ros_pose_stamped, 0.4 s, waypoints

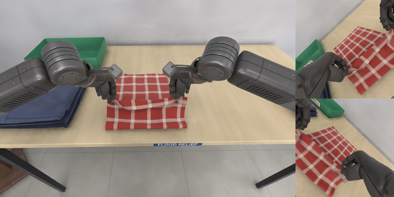R 533 -100 95, -6 5 -100, 97 25 -4, 0, tips 17 46 122, 24 57 126, 4 54 124, -12 51 122, -28 53 109. L 523 132 92, -5 -5 -100, -99 17 4, 0, tips 16 -47 121, 22 -59 125, 4 -56 124, -13 -53 122, -28 -55 110. Base. Head 0 36. Camera 169 0 457, 70 0 -72, 0 -100 0
right_pose: {position: {x: 0.5329, y: -0.0996, z: 0.0948}, orientation: {x: -0.614, y: -0.789, z: -0.003, w: 0.039}}
right_gripper: {position: 0.0000}
right_thumb: {thumb_x: 0.0168, thumb_y: 0.0460, thumb_z: 0.1217}
right_index: {index_x: 0.0239, index_y: 0.0568, index_z: 0.1256}
right_middle: {middle_x: 0.0039, middle_y: 0.0539, middle_z: 0.1237}
right_ring: {ring_x: -0.0123, ring_y: 0.0507, ring_z: 0.1217}
right_little: {little_x: -0.0275, little_y: 0.0527, little_z: 0.1093}
left_pose: {position: {x: 0.5231, y: 0.1324, z: 0.0921}, orientation: {x: 0.646, y: -0.762, z: 0.003, w: 0.038}}
left_gripper: {position: 0.0000}
left_thumb: {thumb_x: 0.0165, thumb_y: -0.0471, thumb_z: 0.1212}
left_index: {index_x: 0.0216, index_y: -0.0592, index_z: 0.1255}
left_middle: {middle_x: 0.0043, middle_y: -0.0560, middle_z: 0.1242}
left_ring: {ring_x: -0.0126, ring_y: -0.0526, ring_z: 0.1216}
left_little: {little_x: -0.0275, little_y: -0.0546, little_z: 0.1096}
base: {forward: 0.0000, left: 0.0000, turn_left: 0.000}
head: {pan: 0.002, tilt: 0.621}

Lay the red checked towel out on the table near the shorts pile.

right_pose: {position: {x: 0.5608, y: -0.0976, z: 0.0705}, orientation: {x: -0.613, y: -0.788, z: 0.018, w: 0.060}}
right_gripper: {position: 0.0001}
right_thumb: {thumb_x: 0.0186, thumb_y: 0.0671, thumb_z: 0.1105}
right_index: {index_x: 0.0195, index_y: 0.0401, index_z: 0.1181}
right_middle: {middle_x: 0.0044, middle_y: 0.0485, middle_z: 0.1209}
right_ring: {ring_x: -0.0123, ring_y: 0.0511, ring_z: 0.1217}
right_little: {little_x: -0.0275, little_y: 0.0531, little_z: 0.1094}
left_pose: {position: {x: 0.5496, y: 0.1349, z: 0.0674}, orientation: {x: 0.645, y: -0.761, z: -0.021, w: 0.060}}
left_thumb: {thumb_x: 0.0191, thumb_y: -0.0664, thumb_z: 0.1108}
left_index: {index_x: 0.0197, index_y: -0.0422, index_z: 0.1184}
left_middle: {middle_x: 0.0046, middle_y: -0.0505, middle_z: 0.1213}
left_ring: {ring_x: -0.0126, ring_y: -0.0525, ring_z: 0.1216}
